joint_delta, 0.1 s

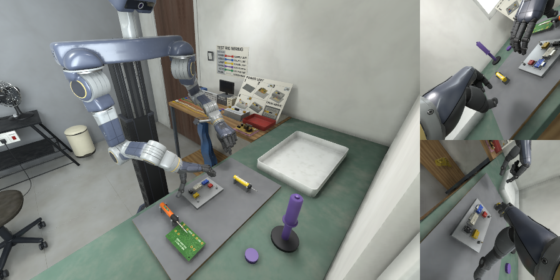R joints -29 11 22 99 32 -86 -86, 446 -37 79, 35 3 -94, 0 100 3, 96, tips 15 -36 107, 21 128 108, 4 127 110, -13 128 107, -31 120 89. L joints -59 -42 44 125 13 -34 9, 401 200 116, 38 -1 -92, -87 34 -36, 15, tips 15 -26 124, 15 -68 126, 6 -44 74, -10 -40 66, -21 -39 59. Torso joints 654. Base. Camera 897 -364 631, -63 58 -52, 68 73 -2

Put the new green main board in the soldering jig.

R500501500503495502509500t500505505i500496504m500497504r500496504l502499501 L500500500500500500500499t500500500i500501500m500500499r500500500l500500500
